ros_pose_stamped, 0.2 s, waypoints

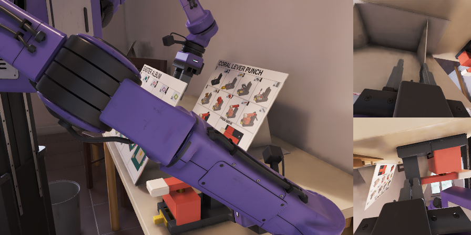R 488 -118 866, -48 82 -30, -86 -51 0, 7. L 326 197 993, -35 -20 -91, 50 -87 0, 37. Base. Camera 470 -656 1190, -15 94 -30, 99 16 -1
right_pose: {position: {x: 0.4882, y: -0.1179, z: 0.8656}, orientation: {x: -0.700, y: 0.400, z: 0.512, w: 0.295}}
right_gripper: {position: 0.0067}
left_pose: {position: {x: 0.3265, y: 0.1971, z: 0.9927}, orientation: {x: 0.945, y: 0.254, z: -0.200, w: 0.052}}
left_gripper: {position: 0.0370}
base: {forward: 0.0000, left: 0.0000, turn_left: 0.000}

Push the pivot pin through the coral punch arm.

right_pose: {position: {x: 0.4849, y: -0.1123, z: 0.8655}, orientation: {x: -0.700, y: 0.401, z: 0.512, w: 0.295}}
right_gripper: {position: 0.0005}
